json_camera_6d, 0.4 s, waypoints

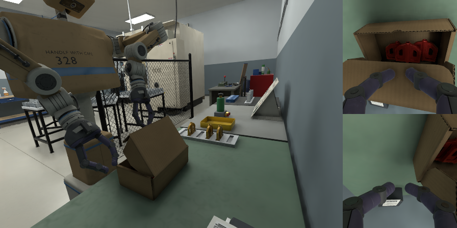R -177 144 435, 64 76 -2, 46 -36 81, 14, tips 0 -16 146, 0 15 147. L -102 40 613, 21 97 -15, 61 -2 79, 15, tips 0 16 146, 0 -15 147. Base. Camera 377, -8 -96 -26
{"right": {"position": [-0.177, 0.144, 0.435], "rotation": [-0.609, 0.531, 0.588, 0.462, -0.365, 0.808], "gripper": 0.014, "thumb": [0.000, -0.016, 0.146], "index": [0.000, 0.015, 0.147]}, "left": {"position": [-0.102, 0.040, 0.613], "rotation": [-0.762, 0.257, 0.594, 0.611, -0.016, 0.791], "gripper": 0.015, "thumb": [0.000, 0.016, 0.146], "index": [0.000, -0.015, 0.147]}, "base": [0.000, 0.000, 0.000]}

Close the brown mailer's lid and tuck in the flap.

{"right": {"position": [-0.153, 0.094, 0.410], "rotation": [-0.753, 0.272, 0.600, 0.444, -0.463, 0.767], "gripper": 0.014, "thumb": [0.000, -0.016, 0.146], "index": [0.000, 0.015, 0.146]}, "left": {"position": [-0.102, 0.041, 0.613], "rotation": [-0.762, 0.257, 0.594, 0.611, -0.015, 0.791], "gripper": 0.015, "thumb": [0.000, 0.017, 0.147], "index": [0.000, -0.015, 0.147]}, "base": [0.000, 0.000, 0.000]}
